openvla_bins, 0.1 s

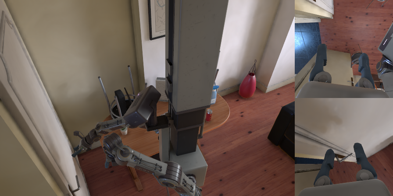R -445 333 1381, -75 62 24, -9 -46 89, 43. L -143 300 1028, -2 68 73, 98 -14 15, 72. Base. Camera 2388, -6 -75 -66

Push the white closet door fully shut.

128 128 128 128 128 128 255 128 128 128 128 128 128 255 128 128 128
